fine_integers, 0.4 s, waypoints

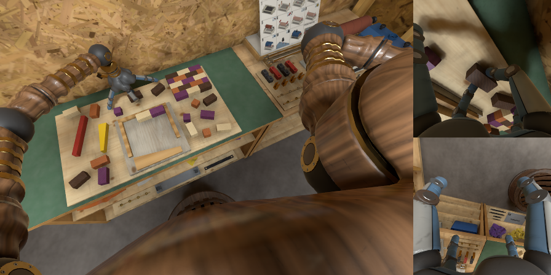R 70 -747 228, 0 0 -100, 46 89 0, 195, tips 0 -110 179, 109 0 179, 0 109 179, -109 0 179. L 817 113 38, 2 -13 -99, 98 20 -1, 32, tips 0 25 179, 144 0 159, 0 -26 179, -144 0 159. Base. Camera 93 -25 836, 39 -15 -91, -37 -93 0
6991,-74734,22794,-7349,-30502,41,19540,0,-10961,17892,10942,2,17897,0,10939,17899,-10941,2,17898,81704,11315,3791,19272,23520,-1328,3153,0,2515,17889,14360,2,15944,-4,-2598,17856,-14393,1,15920,0,0,0

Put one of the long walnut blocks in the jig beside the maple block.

6975,-74731,22805,-7349,-30506,37,19540,0,-10956,17894,10936,2,17900,0,10936,17900,-10936,2,17900,81471,11384,6741,19271,23518,-1326,1653,0,1326,17222,13080,2,16874,-4,-957,16965,-13091,1,16873,8,17,-9
